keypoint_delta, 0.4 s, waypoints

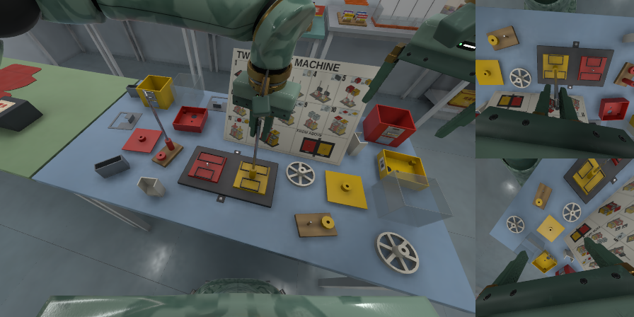R 289 194 243, -1 100 -1, -67 0 75, 110. L 49 282 278, 0 100 0, -90 0 43, 17. Base. Head 0 54. Camera 496, 0 81 59, 100 0 0

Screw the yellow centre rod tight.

R500500500 L502500497499500469499500532 B500500500
